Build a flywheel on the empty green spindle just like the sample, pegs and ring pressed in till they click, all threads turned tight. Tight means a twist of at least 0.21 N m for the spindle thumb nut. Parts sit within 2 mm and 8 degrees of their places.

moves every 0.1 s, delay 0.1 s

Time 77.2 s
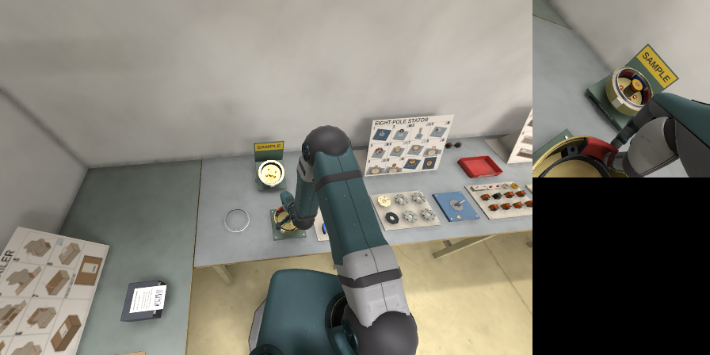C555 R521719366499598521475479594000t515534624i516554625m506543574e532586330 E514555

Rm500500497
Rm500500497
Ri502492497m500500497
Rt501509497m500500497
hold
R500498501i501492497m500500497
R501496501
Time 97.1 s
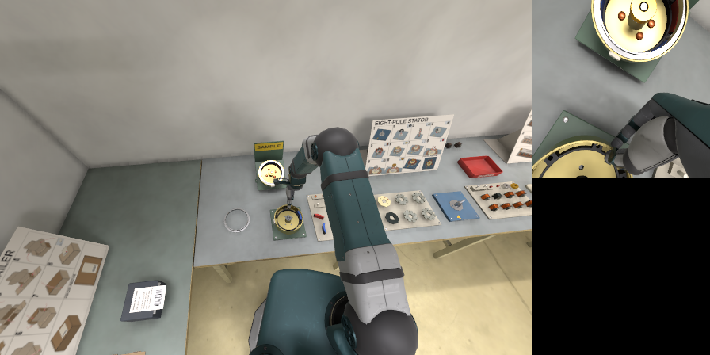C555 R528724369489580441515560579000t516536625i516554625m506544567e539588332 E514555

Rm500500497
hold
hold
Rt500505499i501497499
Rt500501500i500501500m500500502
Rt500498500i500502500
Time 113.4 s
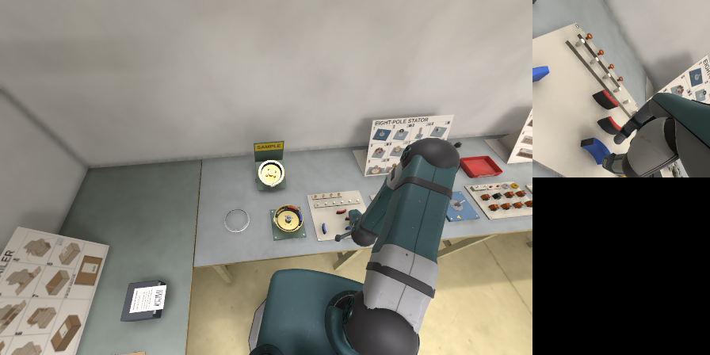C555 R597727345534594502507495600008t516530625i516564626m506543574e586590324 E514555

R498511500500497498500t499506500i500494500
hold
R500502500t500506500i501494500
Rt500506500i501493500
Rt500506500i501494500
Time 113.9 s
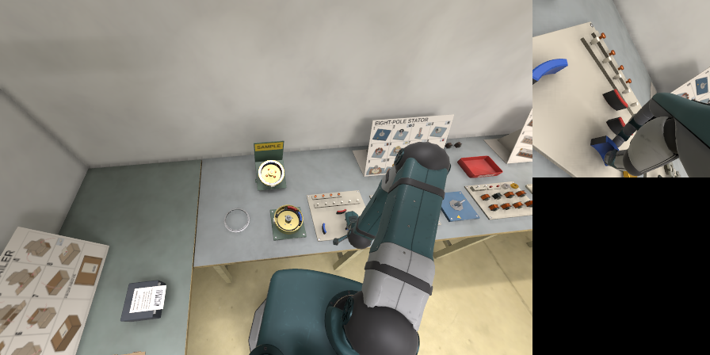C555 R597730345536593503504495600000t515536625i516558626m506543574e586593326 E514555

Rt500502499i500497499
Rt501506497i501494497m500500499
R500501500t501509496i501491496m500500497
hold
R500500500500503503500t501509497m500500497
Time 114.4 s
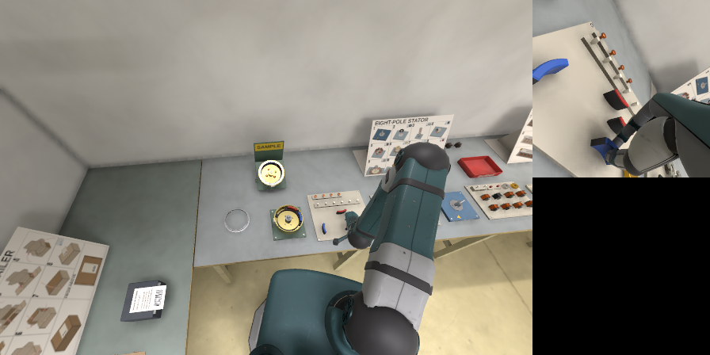C555 R596730345535593503504495600000t515537624i516556625m506543572e586593326 E514555

R501499501500505505500m500500497
Rm500500497
hold
Rm500500497
R500500500500499499500
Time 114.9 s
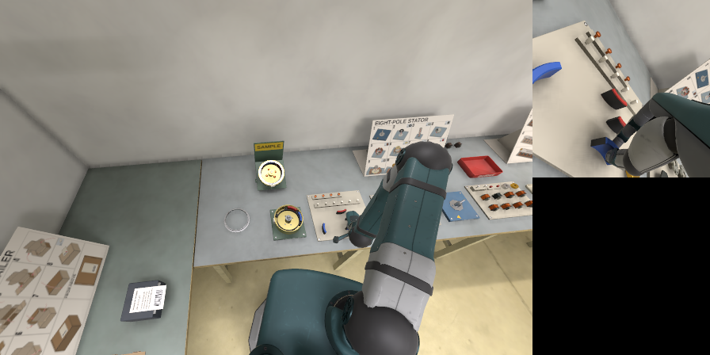C555 R597730345531595501509496599000t515537624i516556626m506544568e586592325 E514555

hold
R500500500500500500500m500500497
hold
hold
R499486500m500501498
R496473501500499500500
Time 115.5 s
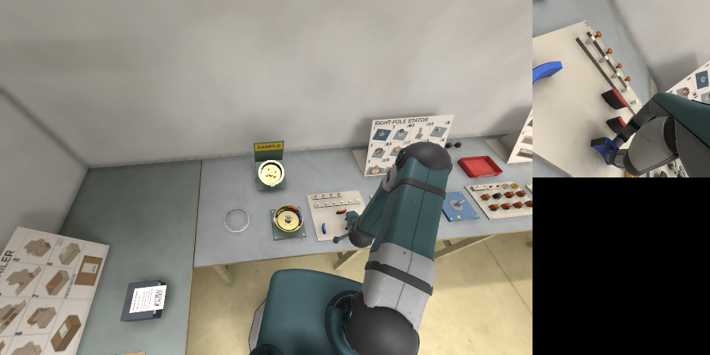C555 R597730345532595501509496600000t515537624i516556626m506544565e586590325 E514555

R483469506500495500500
R470472511500491500500
R459476515501488499500
R454480516501486500500
R450485515501486500500
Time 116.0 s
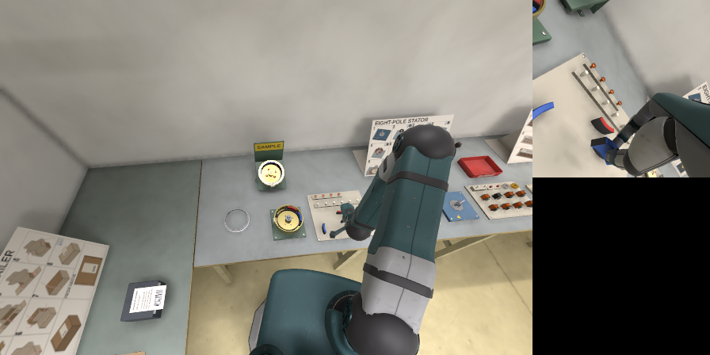C555 R583715350532594507494495600000t515537624i516556625m506545563e572577324 E514555

R448489513501485500500
R446491510501485500500
R445492507500485500500
R445494505500485500500
R445495505501485500500
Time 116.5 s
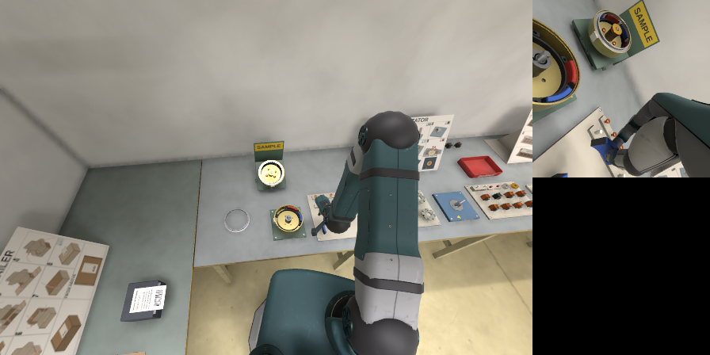C555 R557709355530594516468494595000t515537624i516556625m506545563e552572325 E514555

R445497506501486501500
R445498507501486501500
R445502508501486501500
R447506509501487500500
R455512508501489500500
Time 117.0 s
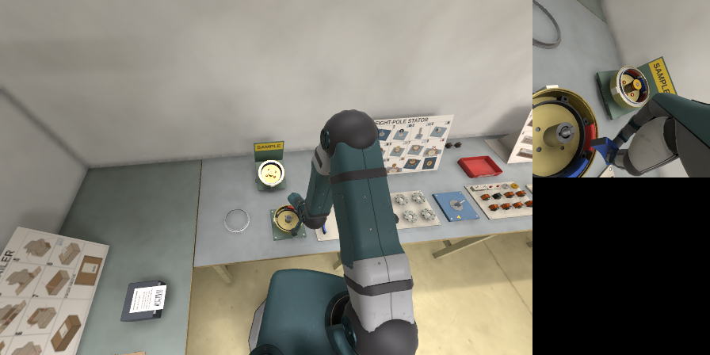C555 R529709360524594524445493583000t515537624i516556625m506545563e533573324 E514555

R465516506501492501500
R479519503500496501500
R491518501
R496513502
R496506503
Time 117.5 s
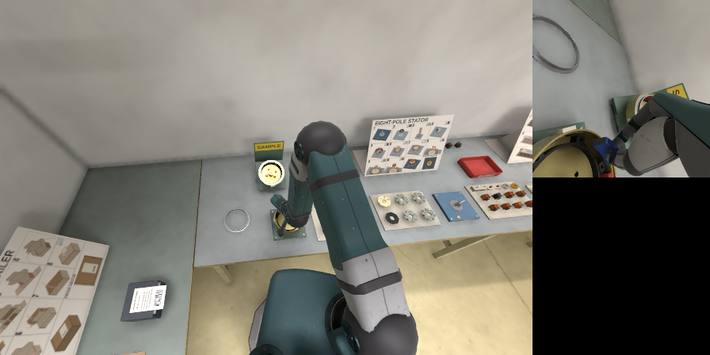C555 R517718362522594527437492577000t515537624i516556625m506545563e527581327 E514555

R497502502500499500500
hold
hold
R501500500503501502500
R502500499506502504500
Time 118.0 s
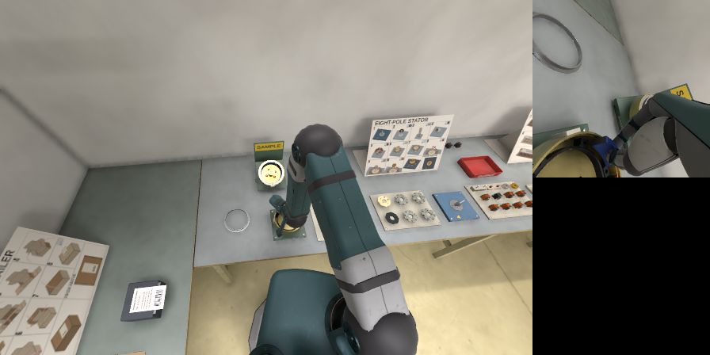C555 R516719363521594527437492577000t515537624i516556625m506545563e526582327 E514555

hold
hold
hold
R499500500503498499500
R499500499506497499500
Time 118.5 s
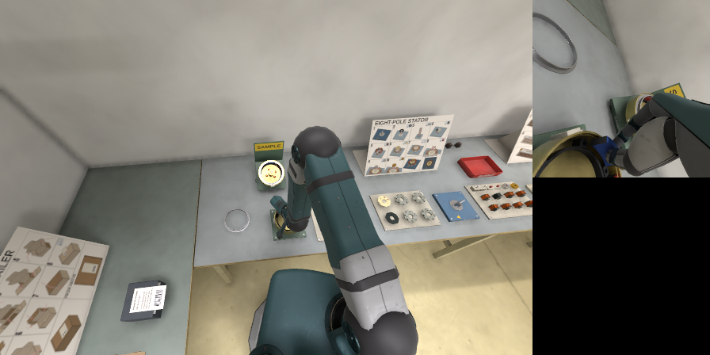C555 R516719363519593532438486577000t515537624i516556626m506545563e526585328 E514555

hold
R500501499
hold
hold
hold
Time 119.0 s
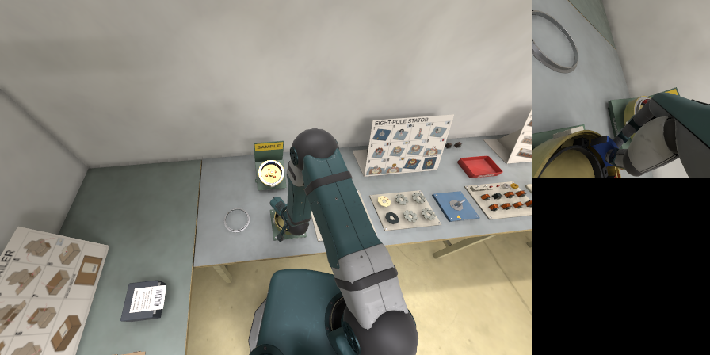C555 R516719363519591537436483575000t515537624i516556626m506545563e526586329 E514555

R501499500
hold
hold
hold
hold
Rt501504499i501496499
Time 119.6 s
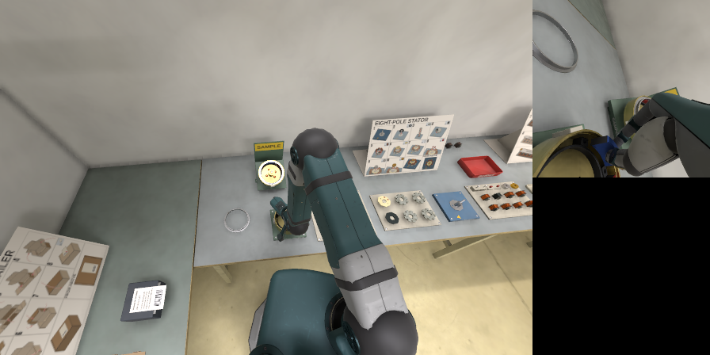C555 R516719363519591537437483575000t515537624i516556626m506545563e526586329 E514555

Rt501500500i500499500
Rt500498500i500502500
Rt499496500i499504500
Rt500496500
Rt500498500i500504500m500500501
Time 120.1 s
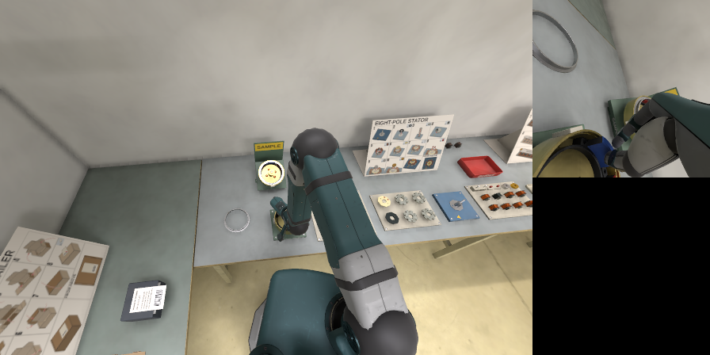C555 R516719363519591537437483575003t515534624i516559626m506545563e526586328 E514555

Rt500499500i500502500m500498504
Rm500499504
Rt500499500m500499507
hold
Rm500500505
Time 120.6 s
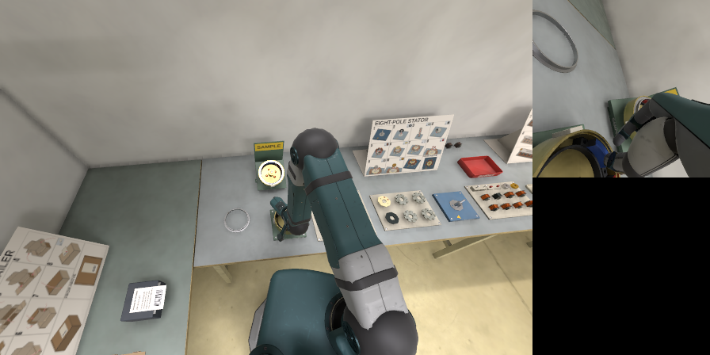C555 R516719363519591537437483575005t515532624i516561626m506543570e526586328 E514555

hold
Rm500500502
Rm500500502
hold
R505494501500501500500t500497500i499503500
R513484503499504500500
R526481506498508501500t500498500
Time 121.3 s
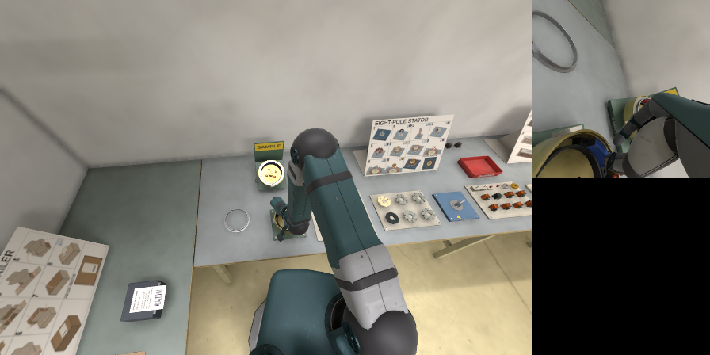C555 R518717363520591536437483576007t515531624i515563626m506543574e528583328 E514555

R541487509497512501500
R551495510497515502500
R555499509496516502500
R556501506496516502500
R556502504497516502500
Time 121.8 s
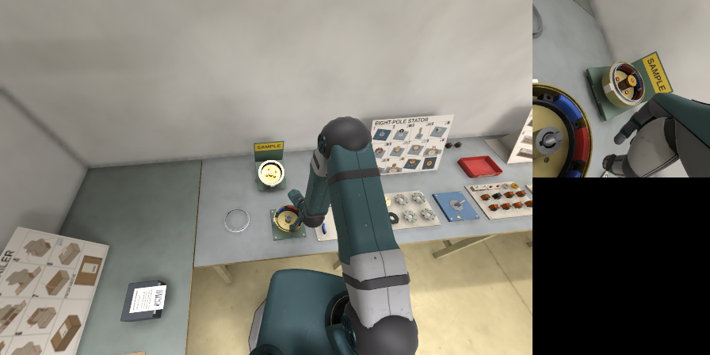C555 R540713367524594526458486590009t515530624i515564626m506543574e545578328 E514555

R557502501497516502500
R557503498497516502500
R557503494497516502500
R556504491497516502500
R556504489497516502500
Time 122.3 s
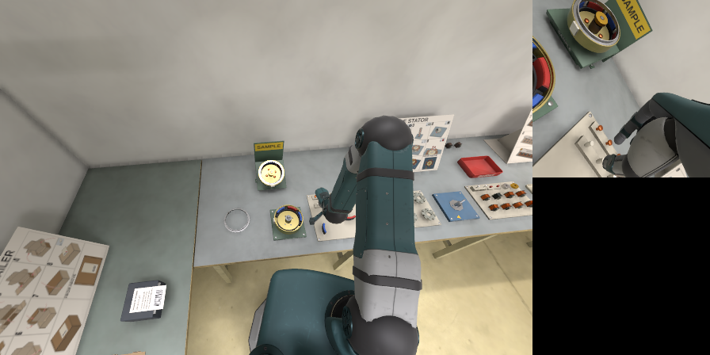C555 R569714365526596513486490599009t515530624i515564626m506543574e564577327 E514555

R556505487498516503500
R555507485498516503500
R553509483498516503500
R544513485498513502500
R530519490499509501500
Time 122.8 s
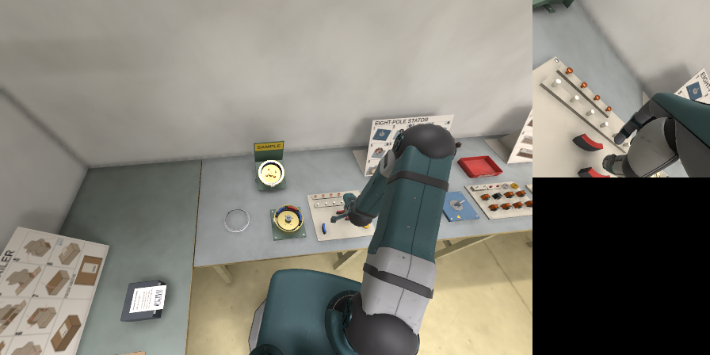C555 R596718358522598502516494599009t515530624i515564626m506543574e582580322 E514555

R516518494499505501500
R507510497
hold
R501500499
hold
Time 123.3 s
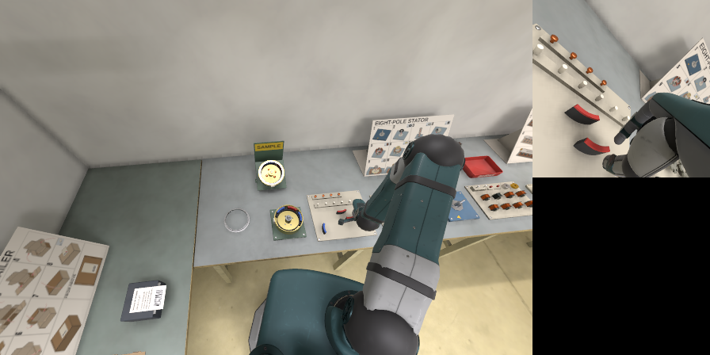C555 R602724356521598499522496597009t515530624i515564626m506543574e586585323 E514555

hold
R497501500500493494500
R494503500500486488500
R492505500500481483500
R491506500500479480500
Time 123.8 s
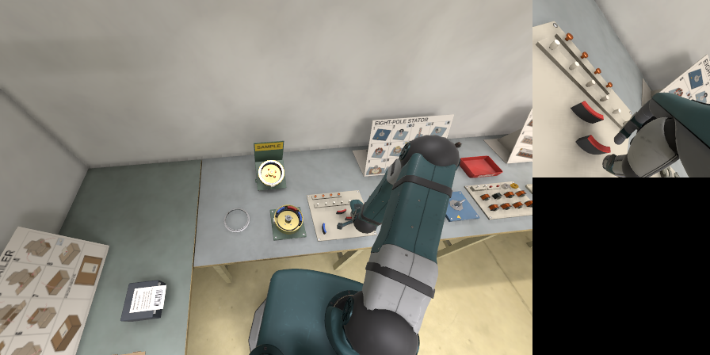C555 R600725356535594504504494600009t515530624i515564626m506543574e584588325 E514555

R492508499500480481500
R493509500500485484500
R496511500500491491500
R498511500t500505500i501493500
R500507500501499499500
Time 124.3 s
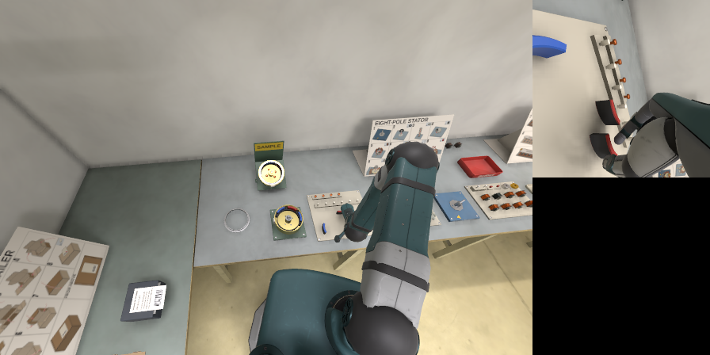C555 R598729356553584514480496598008t515530624i515563626m506543574e582596328 E514555

Rt500505500i501493500
R500500500500500500500t500505500i501493500
Rt500504500i501493500
Ri500496499
Rt501504499i501494498m500500499
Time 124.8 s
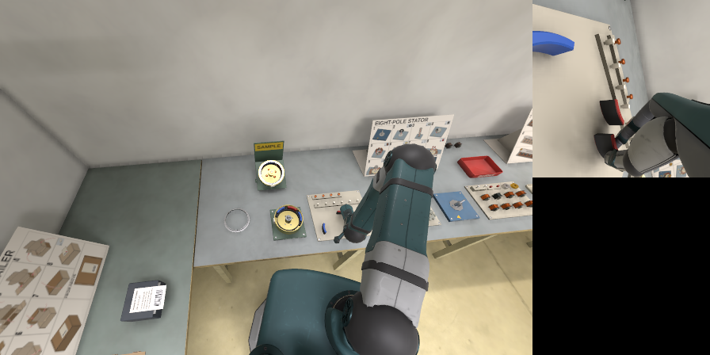C555 R598730356554583515480496598000t515535625i516555626m506543574e582597328 E514555

Rt501508497i501491497m500500497
R500500500500501501500
R501499501499505506500t501509497i502489497m500500497
R502499502498510512500m500500497
R502499501499513514500m500500497
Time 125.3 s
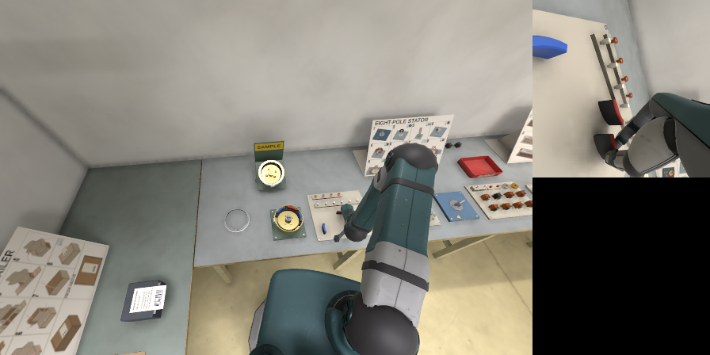C555 R598730356547588510487496599000t515536624i516554626m506544570e583595328 E514555

R502499501499512513500m500500497
R501499500499505505500
R500500500500498498500i501491497m500500497
R499501499500496496500
Rm500500497
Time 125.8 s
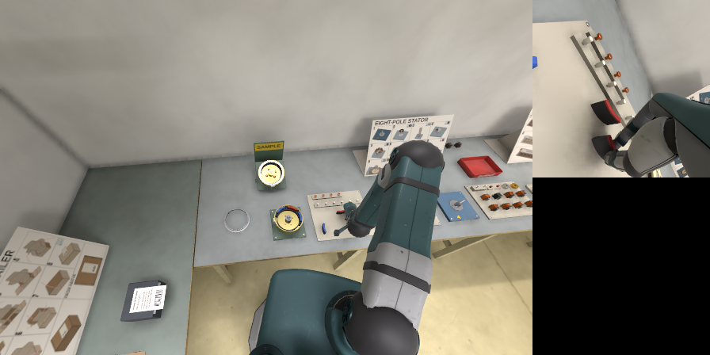C555 R598730356541591506495496600000t515535625i516552626m507544566e583593327 E514555

R500500500
hold
Ri501493497m500501498
hold
R500498500
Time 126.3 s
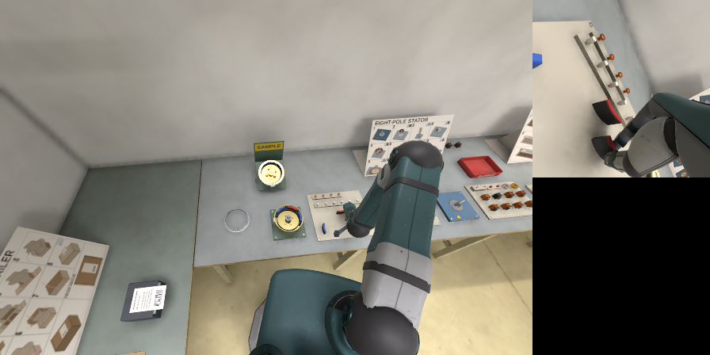C555 R598730356541591506494496600000t514534625i517552626m507544563e583593327 E514555

R499486500
R495474499500499500500
R479472495500496500500
R462476491500492500500
R451483489500489500500
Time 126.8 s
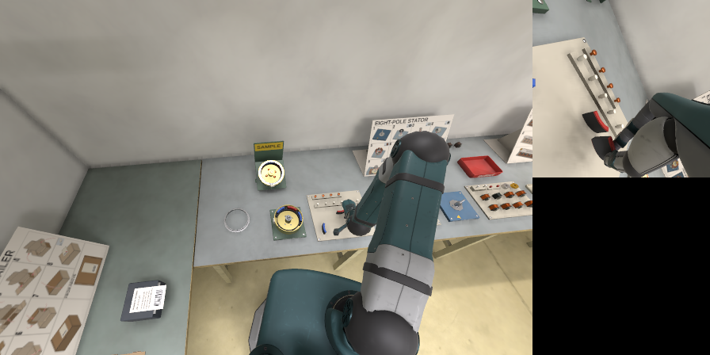C555 R590719354541591509488496599000t514534625i517551625m507545563e577583326 E514555

R447487489501488500500
R446490489501487500500t503512497i501495498
R445491488500486500500
R444492488500485500500
R444493488500484500500
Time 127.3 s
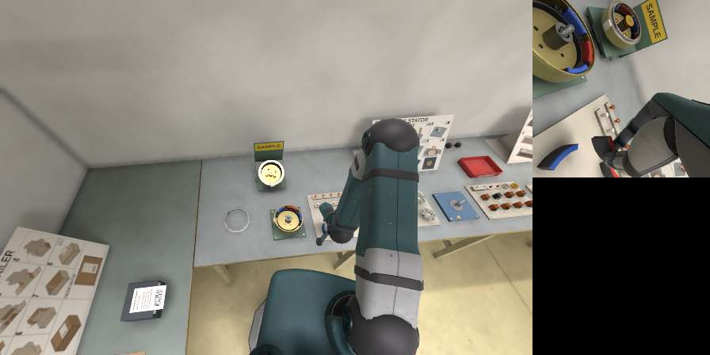C555 R562713348538591519464495593000t515534625i517551625m507545563e558579328 E514555

R444494488500484500500
R444495488501484501500
R447499489501484501500
R454505490500486500500
R470514494500491500500
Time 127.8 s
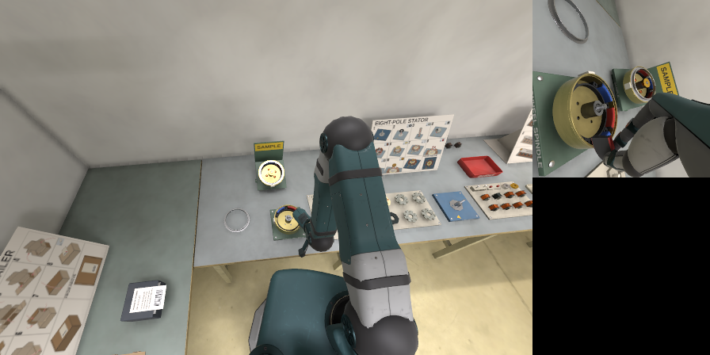C555 R536712343531590530440494579000t516534625i517551625m507545563e537579328 E514555

R487519497
R498516497
R501508496
R501503497
hold
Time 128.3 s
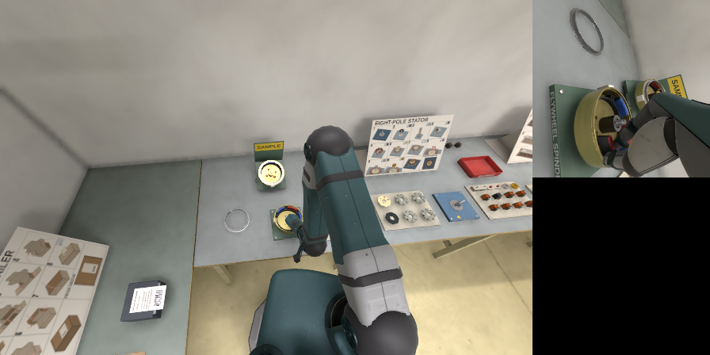C555 R533718341530590531437494578000t516534625i517551625m507545563e533586331 E514555

hold
hold
R499500500501496497500
R499500499502492493500
R499500499502490491500
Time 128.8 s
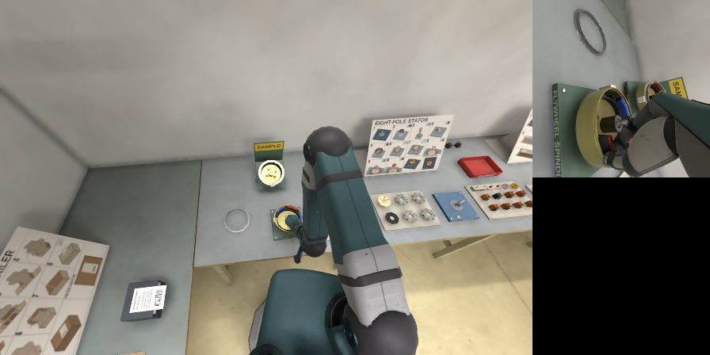C555 R533718341532588534433496574000t516533625i517551625m507545563e533587331 E514555

R499500500502491492500
R499500500501495495500
R499500501
hold
R500500500500500500500
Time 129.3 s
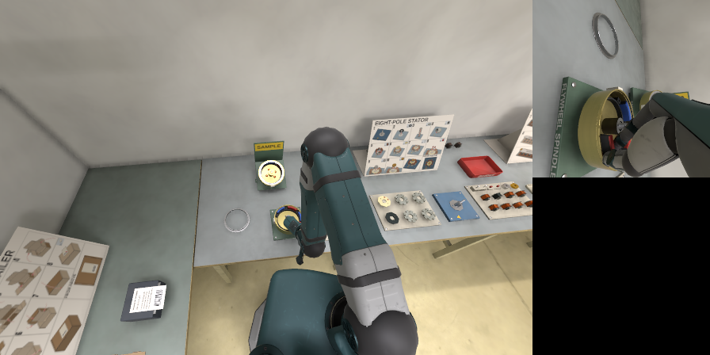C555 R533718342536585538427500568000t517533625i517551625m507545563e532587330 E514555

hold
Rt500513496
hold
hold
R500499499499499499500
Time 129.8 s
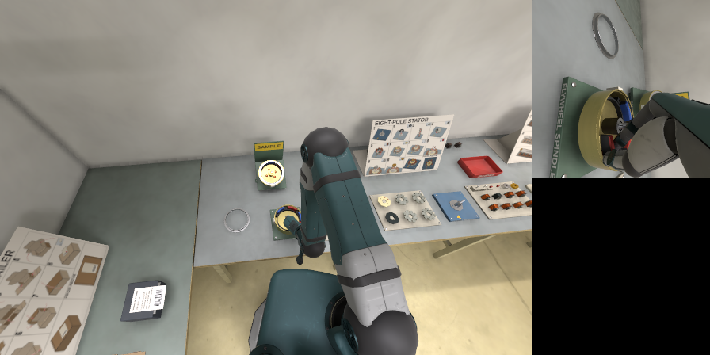C555 R533719342536585538427500568000t516534625i517551625m507545563e532587330 E514555

R500499499498498497500
hold
R499500501499499499500
hold
hold
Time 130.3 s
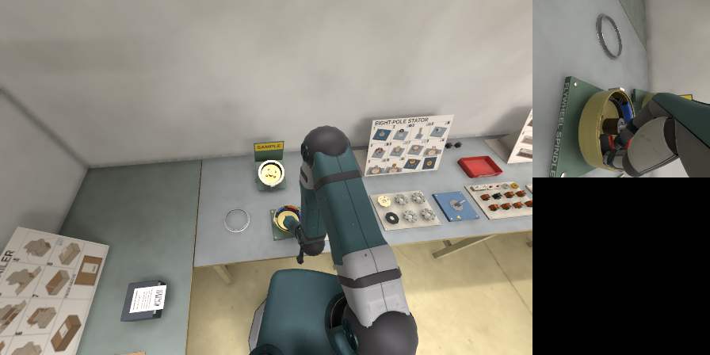C555 R533718342537585537425504566000t516534625i517552626m507545563e531585330 E514555

hold
R501500499499501501500
R501500498498503502500
hold
R500500500
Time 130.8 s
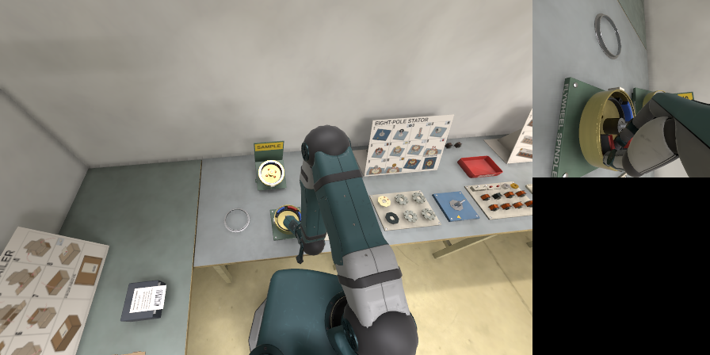C555 R533718341536586535427504568000t516534625i517552626m507545563e532585330 E514555

hold
Rt499512496
hold
hold
Rt500506498i501497499
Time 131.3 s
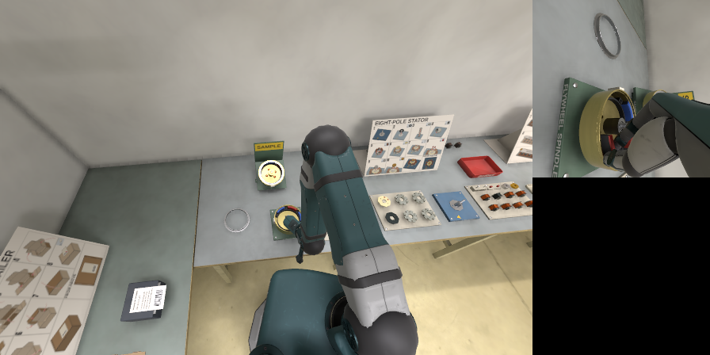C555 R533719342536586535427504568000t516534625i517552626m507545563e532585330 E514555

Rt501500500i500501500
Rt500498500i499502501
Rt500496500i499505501
Rt499493499i498516501m500499503
Rt499495499i499511499m500499506
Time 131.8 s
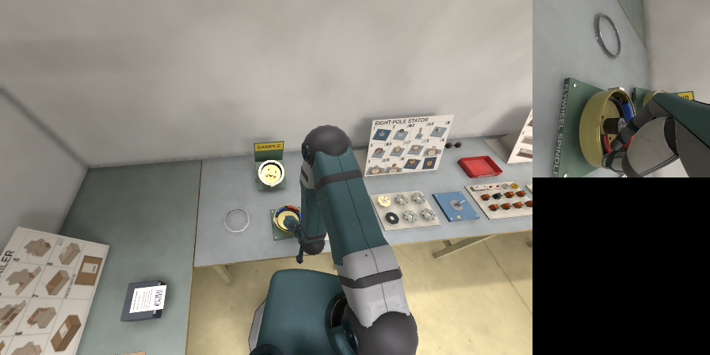C555 R533719341536586535427504568006t516529625i516557627m507544563e532585330 E514555

Rt499501500i499506499m500499508
Rt499505500i500499499m500500505
hold
Rm500500502
hold
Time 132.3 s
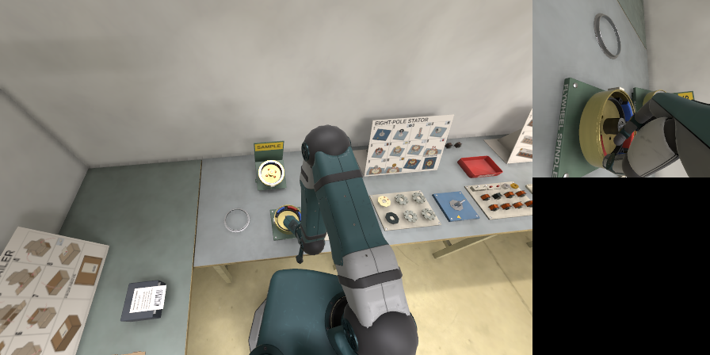C555 R533718342536586535427504568006t515532624i515562625m507543572e532585330 E514555

Rm500500502
Rm500500502
hold
Rm499500502
R502494500500503502500t500495500i500505500
R507484501500509507500
R513481501500517513500
R519488501500525518500
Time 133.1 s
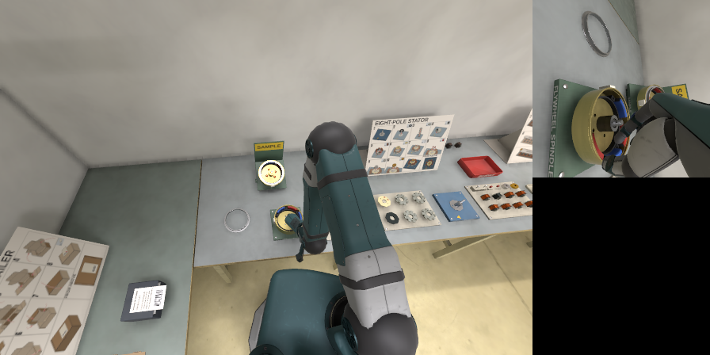C555 R535714342532590530436497577012t515527625i516566625m506543575e535580329 E514555

R522496502501529521500
R523500502502530522500
R524501502502529522500
R524502501503529523500
R524503500504529523500
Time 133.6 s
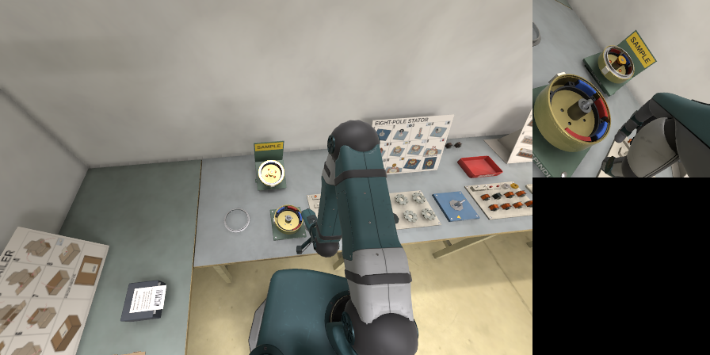C555 R545713342507597522490479597013t515527624i516567625m506543575e548584331 E514555

R525504499505529523500
R525504499506529523500
R525505498507528524500
R525506496507528524500
R525508495508528524500
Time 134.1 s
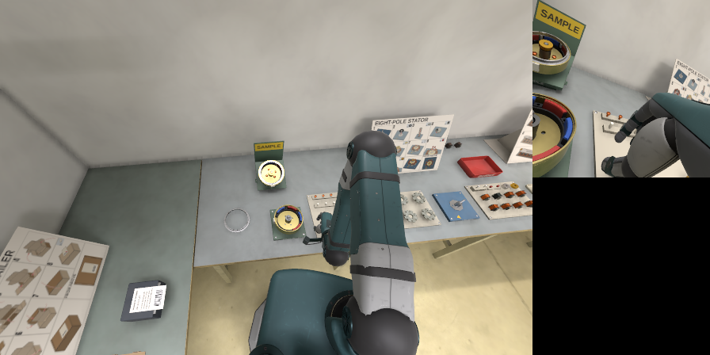C555 R557715342479591536549478584013t515527624i516567625m506543575e562594333 E514555

R524509495509527524500
R523511494510526524500
R520515495509522521500
R515521496507516515500
R509519497504509508500
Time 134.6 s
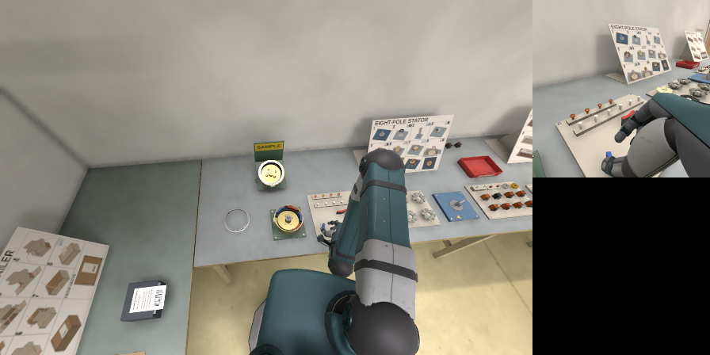C555 R566722341467572560584494554013t515527624i516567625m506543575e573611333 E514555

R505510498502504503500
hold
R501500500
hold
hold
R497506505500499500500
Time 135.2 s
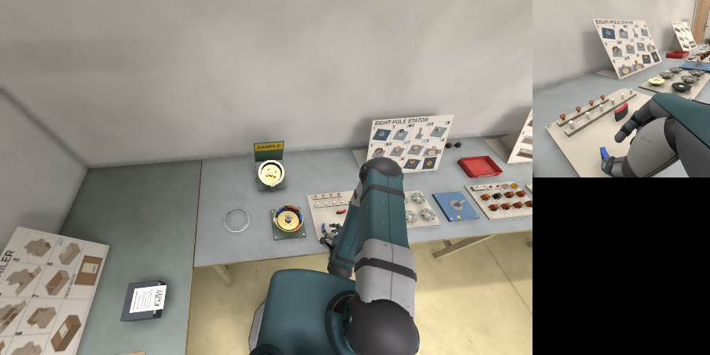C555 R568724340467570563586495550013t515527624i516567625m506543575e575614333 E514555

R495511509500498500500
R496514508500498500500
R498513503t500506500i500495500
R500509500
Ri500495500
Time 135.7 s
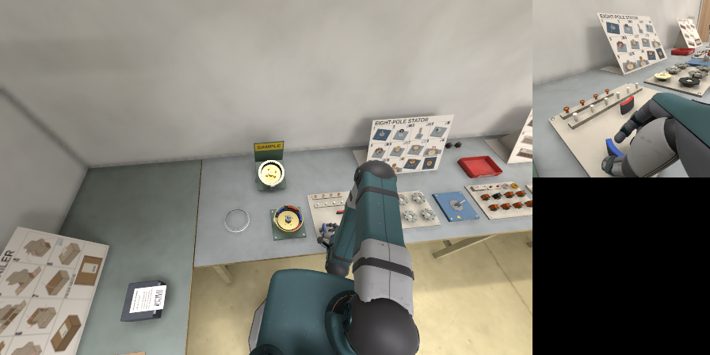C555 R566730343465570562585496552008t515531625i516563626m506543575e573619333 E514555

R500500500t500505500i500495500
Rt500505500i500495500
Ri500495500
Rt500505500i501494500
Rt500502499i500497499
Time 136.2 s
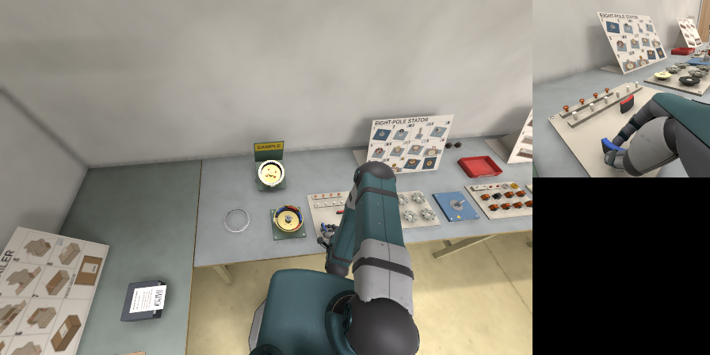C555 R566730343465570562585496552000t515536625i516558626m506543575e573619333 E514555

Rt501506498i501494498m500500498
Rt501508497i501492497m501500497
R500500501498499499500i501493497
R500499502493495495500t501508498i501492498m500500497
R500497503487491491500m500500497
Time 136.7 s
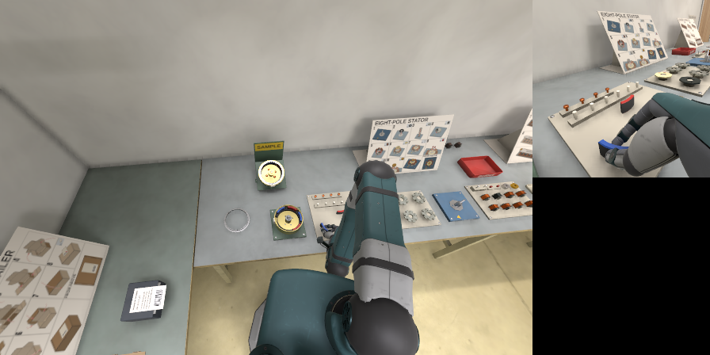C555 R566730343466574558583495555000t515537624i516556625m507543571e573616334 E514555

R499497503484487488500m500500497
R499498502485487489500m500500497
R500499501494495495500
R500500499502502502500m500500497
R500501499504504504500
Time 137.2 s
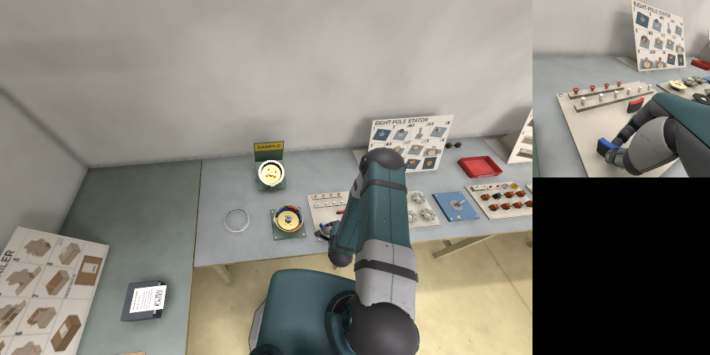C555 R566730343469586542575495566000t515537624i516556626m506544567e572607333 E514555

Ri501493497m500500497
hold
hold
Rm500501498
hold
R500497500
